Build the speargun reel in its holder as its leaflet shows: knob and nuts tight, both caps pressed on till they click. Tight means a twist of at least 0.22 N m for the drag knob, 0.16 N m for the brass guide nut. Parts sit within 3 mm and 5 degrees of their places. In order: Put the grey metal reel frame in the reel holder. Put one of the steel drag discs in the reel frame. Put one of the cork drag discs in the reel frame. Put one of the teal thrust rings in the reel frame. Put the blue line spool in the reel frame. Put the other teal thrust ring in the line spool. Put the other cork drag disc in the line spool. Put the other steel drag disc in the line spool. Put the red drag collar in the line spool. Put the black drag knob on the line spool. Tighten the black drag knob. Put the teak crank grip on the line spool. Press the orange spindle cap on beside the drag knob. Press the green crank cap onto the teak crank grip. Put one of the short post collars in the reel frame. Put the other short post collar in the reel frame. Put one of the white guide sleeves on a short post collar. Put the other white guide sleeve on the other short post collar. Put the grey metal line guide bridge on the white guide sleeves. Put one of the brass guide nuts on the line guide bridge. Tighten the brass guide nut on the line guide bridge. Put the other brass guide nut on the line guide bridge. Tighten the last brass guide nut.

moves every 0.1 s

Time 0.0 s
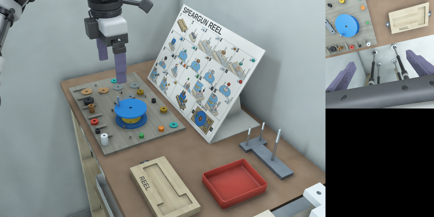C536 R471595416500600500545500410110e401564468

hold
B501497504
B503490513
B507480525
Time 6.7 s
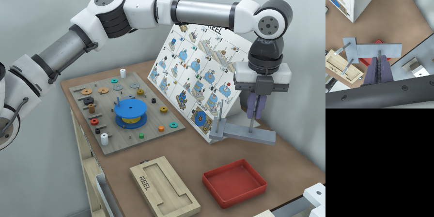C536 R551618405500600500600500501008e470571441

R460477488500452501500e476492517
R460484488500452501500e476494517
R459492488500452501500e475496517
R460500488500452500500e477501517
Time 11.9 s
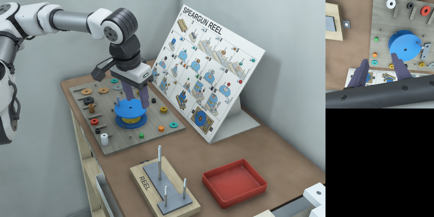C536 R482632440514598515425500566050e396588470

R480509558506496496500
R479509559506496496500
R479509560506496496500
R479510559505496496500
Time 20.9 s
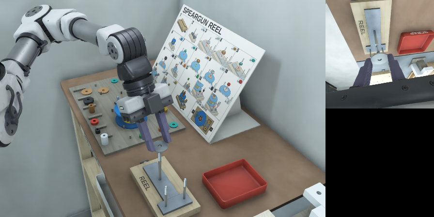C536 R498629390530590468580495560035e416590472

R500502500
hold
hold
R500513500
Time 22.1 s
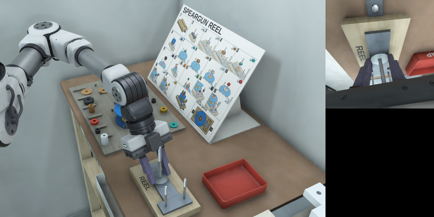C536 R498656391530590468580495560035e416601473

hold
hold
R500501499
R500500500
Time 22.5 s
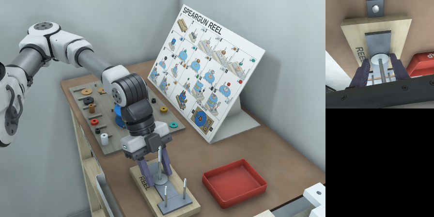C536 R498656390530590468580495560045e416602473

hold
hold
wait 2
R500485500e501496499
R500469500
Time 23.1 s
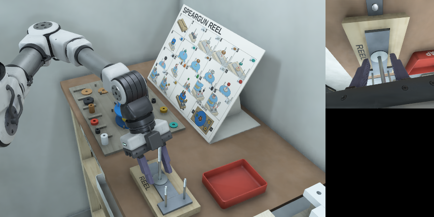C536 R498653390530590468580495560045e416601473

R500454500
R500446501
R500443501
R498447504500501501505
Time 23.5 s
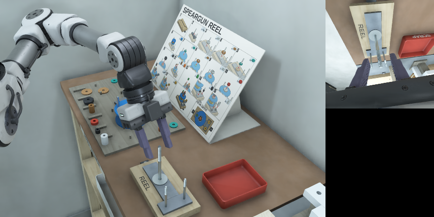C536 R498631391530590468580495560045e415592472

R491465518500505501500
R483485534500508500500
R476501549499511500500
R472508556499513501500
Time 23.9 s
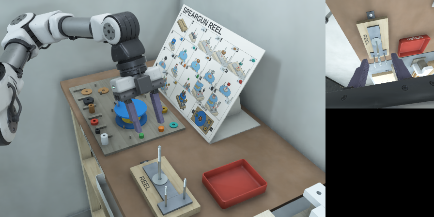C536 R491625406526590464587495550050e404596472

R470511559499514501500
R469512559500514501500
R469512559500514501500
R469512559500515502500
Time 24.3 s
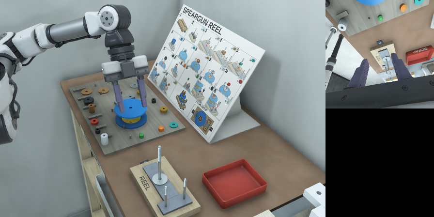C536 R479630429518590459595496532050e388609470

R469513560500515502500e477511492
R469513560501514501500e477494492
R469512560501514501500e475472492
R469511560501514502500e482460493
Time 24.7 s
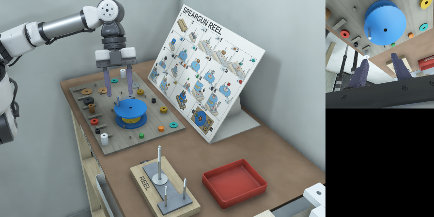C536 R468634454508590456599497512050e377608467

R469511560500514502500e487456493
R469513560500514501500e496461495
R469512560501514501500e503465497
R469512559501514501500e509470499
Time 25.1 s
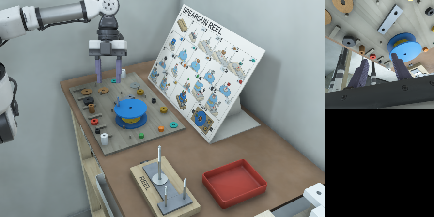C536 R457638475499589455600499495050e375593465

R471513557501514501500e515476502
R473516553501513501500e517486504
R481521536501509501500e513499505
R491523519
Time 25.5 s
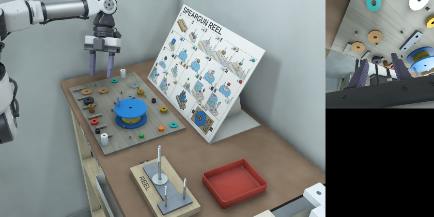C536 R447645496491589456598499478050e380587466

R498517506
hold
R500502500501501500500
hold
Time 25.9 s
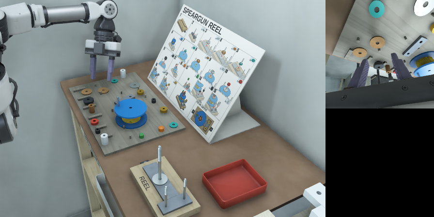C536 R447648497490590457597500477050e381589467

hold
R500514499
R501527498501500500500
R501531499
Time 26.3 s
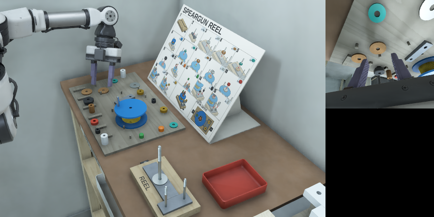C536 R447655497490590458597500477050e381591467

R501523500
R500513500
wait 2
R500501500500500500497
hold
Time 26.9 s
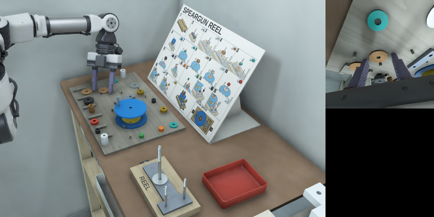C536 R447660497490590458597500477050e381595468

hold
hold
R500501500500500500497
hold
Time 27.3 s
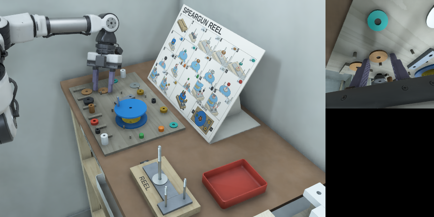C536 R447660497490590458597500477045e381595468

R500501500500500500497
hold
R499501500500500500497
hold
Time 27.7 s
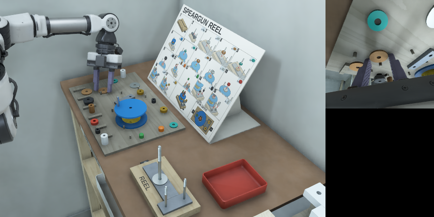C536 R447660497490590458597500477039e381595468

R500501500500500500497
R500501500
R500501500500500500497
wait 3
R500487500500500500490
R502472497500500500490
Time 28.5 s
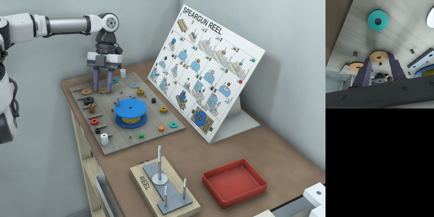C536 R447658497490590458597500477037e381594468

R509462484500500500490
R517463468
R524467456500500500500e498476494
R528470450e501477495
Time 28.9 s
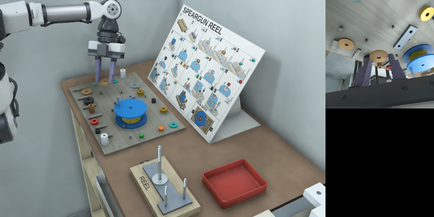C536 R451646488490590459597500477037e379585466

R529473447e504480496
R530476446e506483497
R530479446e511485499
R531480445e514485500
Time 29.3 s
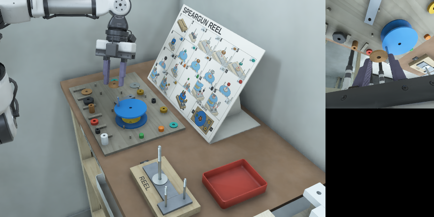C536 R462635467490591459597500477037e382578464

R532483443
R532486443e521500507
R532489443500500499500e526503508
R532490443
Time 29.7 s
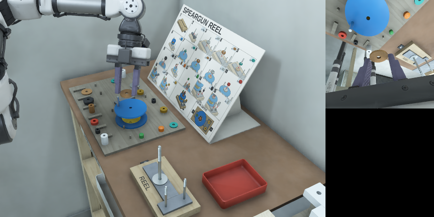C536 R476628441490591459597500477037e391575466

R532491442e536503508
R532491442e541505508
R533491443
R532491443e549498501
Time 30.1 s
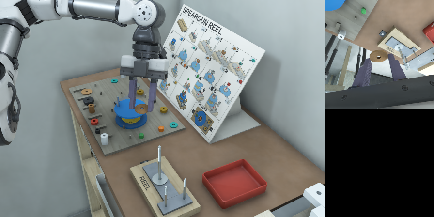C536 R488625418490591459597500477037e407575468

R531491444e551504501
R528494449
R520501464
R512509479
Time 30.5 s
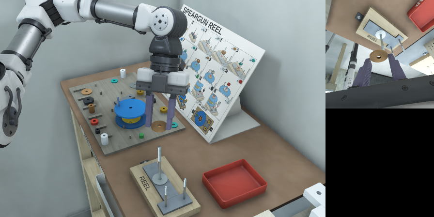C536 R498623397490591459597500477037e425575467

R505508492
R502504498
hold
hold
hold
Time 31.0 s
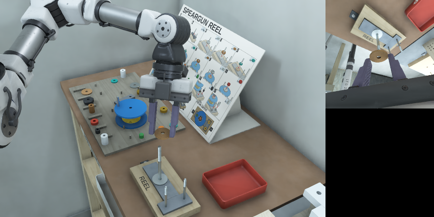C536 R499625395491591459597499477037e427576467

R498502492
R496504484499500501500
R496507482
R497508486
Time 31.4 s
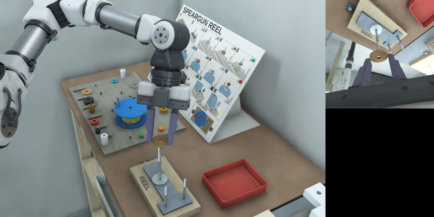C536 R498627390490590458597500477037e429576466

R498509492499500500500
R499508496
hold
hold
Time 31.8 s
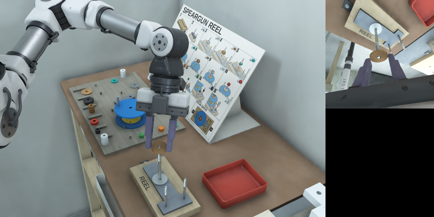C536 R498629388490590457597500477037e430577466

hold
R500512500
R500526500
R500537500e503513503
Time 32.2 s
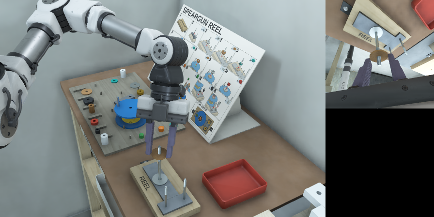C536 R498634388490590457597500477037e430579467

R500541500e502514504
R499541500e504515503
R499537500e504515503
R500528500e504512502
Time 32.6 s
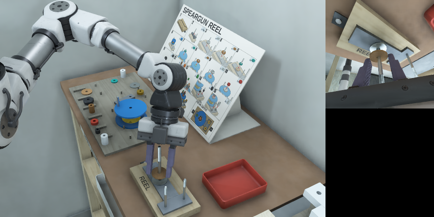C536 R497652388490590457597500477037e432585468

R500518500500500500514e504507500
R500508500500500500507e502504500
R500503500e500501500
hold
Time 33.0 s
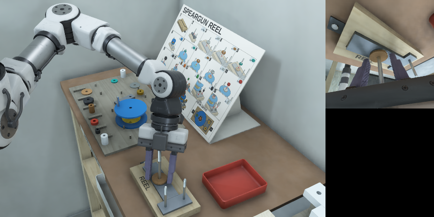C536 R497655388490590457597500477044e433587468

hold
hold
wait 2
R500486500
R500470500
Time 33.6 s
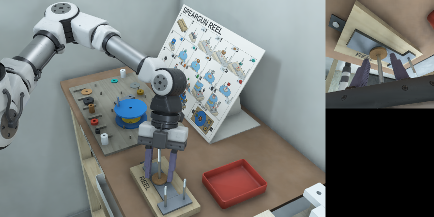C536 R497653388490590457597500477044e432587468

R500455501
R500447501
R501445502
R501450505500499500493
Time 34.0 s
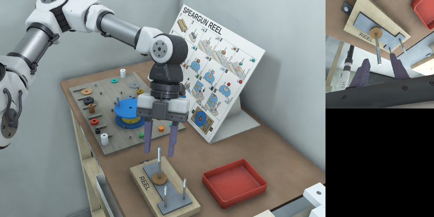C536 R498631389490590457597500477044e430579467

R503469518500495500500
R506490534500491500500e478496503
R508508549499487501500
R509517557500486501500
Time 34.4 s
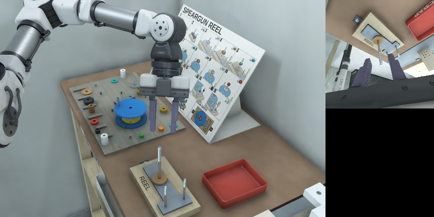C536 R500627401495590456599500488037e422577468

R510521561500485500500
R510521562500484500500
R510521562500484500500
R510521561501484500500e488508502
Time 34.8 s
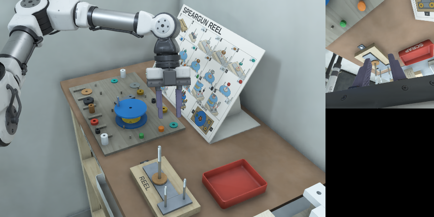C536 R505635425504589456600500510037e413583470

R510523559501485500500
R509524554501486500500
R506525537501491500500
R503524518501495500500
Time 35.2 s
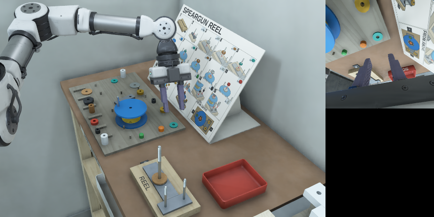C536 R509646447512590458596500528037e411588471

R501516504
hold
hold
hold
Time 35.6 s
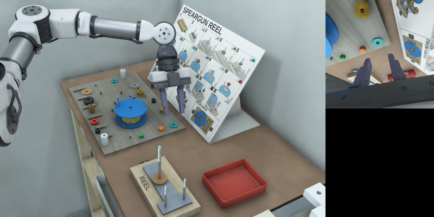C536 R509648447513590458596500529037e411590472

R501514500502500501500
R502528500503500501500
R502532499
R501524500501500500500
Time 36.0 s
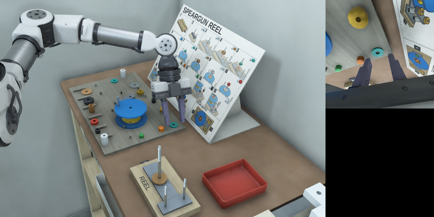C536 R509658447512591461596500529037e412593472

R499514500
R500505500
hold
R500502499500500501497
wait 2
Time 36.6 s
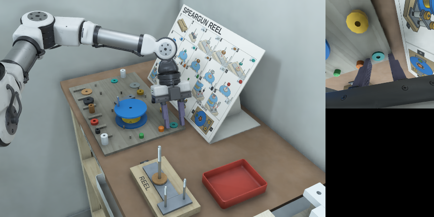C536 R509660447512591461596500529037e413594472

hold
hold
R499502500500500501497
hold
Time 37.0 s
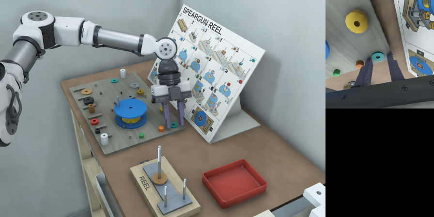C536 R509660447512591461596500529032e413594472

R499502499500500501497
hold
R499502499500500500497
hold
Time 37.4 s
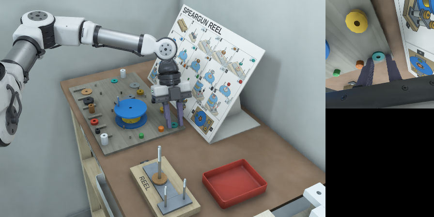C536 R509660447512592462596500529027e413594472

R499502500499500501497
R500502500
R500502500500500501497
hold
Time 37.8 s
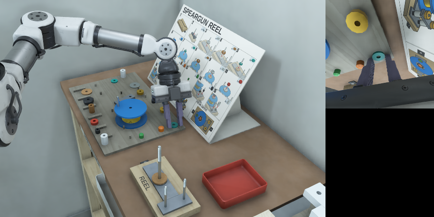C536 R509660447512591461596500529025e413594472

R500502500500500500500
hold
hold
R500488500500500501490
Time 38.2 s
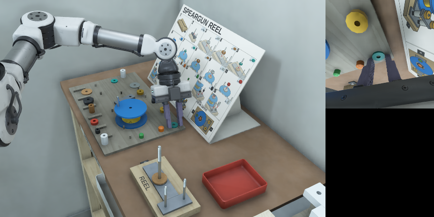C536 R509660447512591461596500529025e412594472

R499474497500500501490
R497463483500500500490
R493462467500500499500e492474495
R491464454499500499500
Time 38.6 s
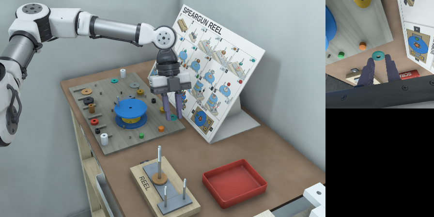C536 R508648441512592462596500529024e411587471

R490467448499500499500
R490470445
R489470444499500499500
R489470444e501484495
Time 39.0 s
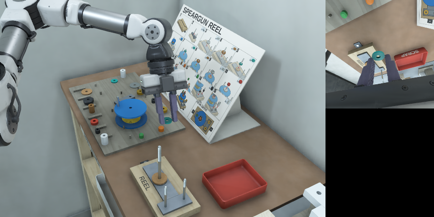C536 R503635419513591461596499530024e409577469

R489470444498500499500e505493498
R490472447e509496499
R491477453e512504502
R494489467e513507502
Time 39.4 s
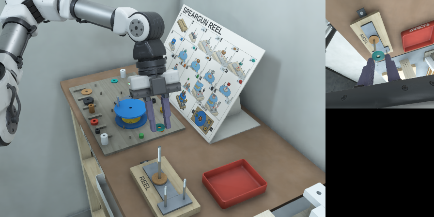C536 R498624398514591460595498530024e412574468

R497501480
R499505492
hold
R500501500
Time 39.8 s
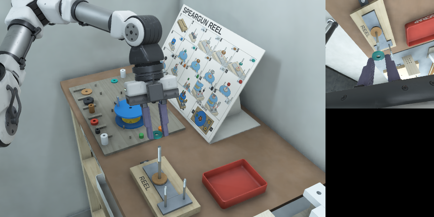C536 R497624393514590460596498530024e414576468

hold
hold
R502503493500501499500
R504505487
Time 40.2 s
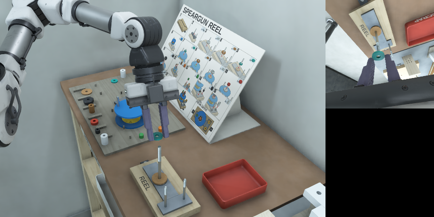C536 R498625391514590460596498529024e415576468

R504508486
R503509490
R502509495
R501507498
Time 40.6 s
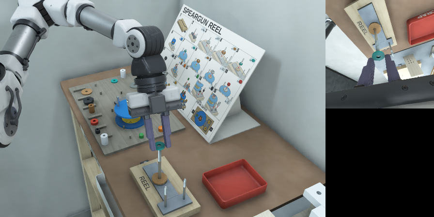C536 R499629388514590460596498529024e419576468

R500504500
hold
hold
hold
R500512500
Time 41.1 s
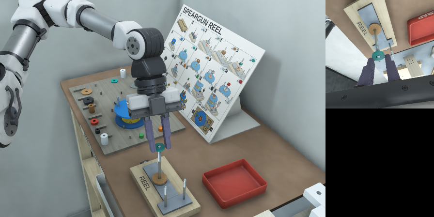C536 R499629388514590460596498529024e419576468

R500525500
R500536499
R500539500501500500500
R500539500
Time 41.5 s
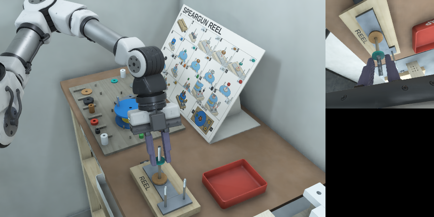C536 R499642388514590460596498529024e421580469

R499536500
R499527500
R499517500500500500514
R499510500500500501508
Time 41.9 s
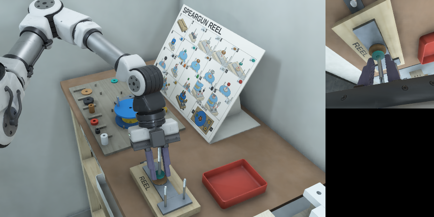C536 R499653388515590460596497529024e422584470

hold
hold
hold
hold
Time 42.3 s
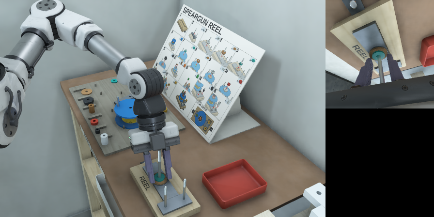C536 R499654388514590460596498529032e423585470

hold
hold
R500487500
R501472500
R501456500
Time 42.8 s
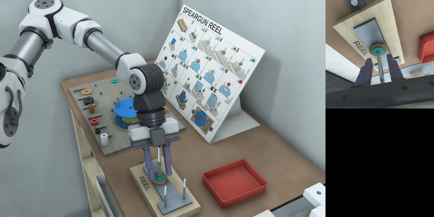C536 R499649388514590460596498529032e422583469

R500449500
R500446502
R498450505501500501540
R493467519503500501540
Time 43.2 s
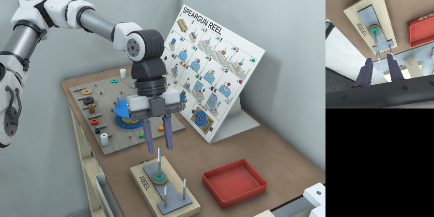C536 R499631388515591460596497529032e419576468

R487486534506500502540e475492498
R482500549508500503540e467496499
R480506556509499504540
R479509560510499505540
